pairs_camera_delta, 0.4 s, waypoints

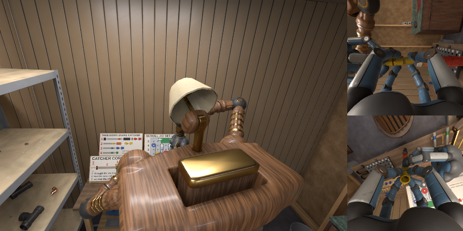R 32 293 1140, -5 92 39, -48 -37 79, 22, tips 0 -21 179, 21 0 178, -1 21 179, -21 0 179. L 20 352 1166, 98 12 -15, -17 91 -37, 33, tips 0 23 178, 28 0 178, 0 -30 178, -24 -2 178. Base. Camera 1127, 5 -92 -39

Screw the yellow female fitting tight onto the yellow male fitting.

R: position x=+0 y=+0 z=+1 rotation rx=+1.0 ry=-15.5 rz=-6.7 grip=+6 thumb thumb_x=+0 thumb_y=-3 thumb_z=+0 index index_x=+3 index_y=+0 index_z=-1 middle middle_x=+0 middle_y=+3 middle_z=-1 ring ring_x=-3 ring_y=+0 ring_z=-1 | L: position x=+0 y=+0 z=+0 rotation rx=+0.1 ry=-0.2 rz=+0.3 grip=-16 thumb thumb_x=-2 thumb_y=-7 thumb_z=-4 index index_x=-11 index_y=-8 index_z=-5 middle middle_x=+8 middle_y=+11 middle_z=-5 ring ring_x=+13 ring_y=+9 ring_z=-7 | base forward=+0 left=+1 turn_left=+0.0
